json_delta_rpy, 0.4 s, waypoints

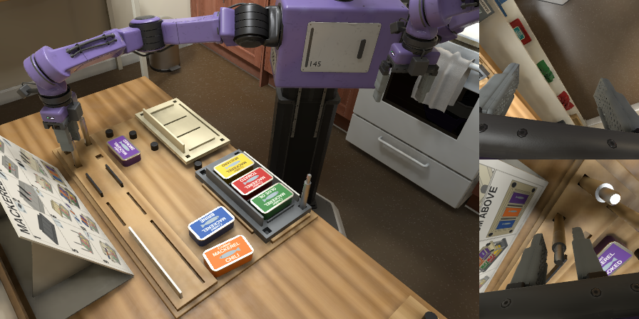R 335 -713 103, 0 0 -100, -99 13 0, 34. L 345 96 258, 0 0 -100, 0 100 0, 94. Base. Camera 1132 -341 757, -74 6 -67, 4 100 4

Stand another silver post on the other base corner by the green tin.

{"right": {"position": {"x": 0.1, "y": 0.0, "z": -4.3}, "rotation": {"roll": 0.0, "pitch": -0.1, "yaw": 0.0}, "grip": 0.00}, "left": {"position": {"x": 0.2, "y": 0.4, "z": -0.1}}, "base": {"forward": -0.1, "left": 0.0, "turn_left": 0.0}}
